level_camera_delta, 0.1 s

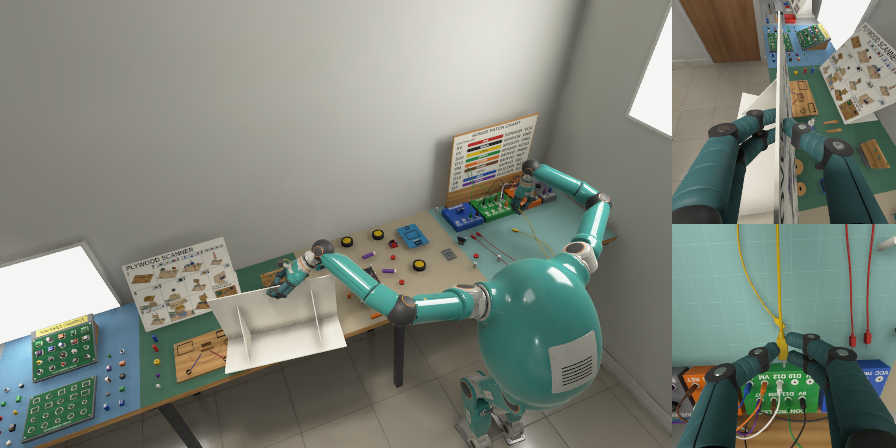R 744 1341 1551, 0 100 -1, -94 -1 -35, 5, tips 0 -13 144, 12 9 146, -12 10 146. L -304 1089 932, -78 62 -12, -16 -2 99, 0, tips 0 5 145, 12 -11 145, -12 -6 145. Base. Camera 2305, -6 66 75, 100 8 0

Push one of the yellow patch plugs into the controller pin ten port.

R490557520501501500495t500530482i500474485m500477487 L501499500t500474483i500521489m500527483 B500500500
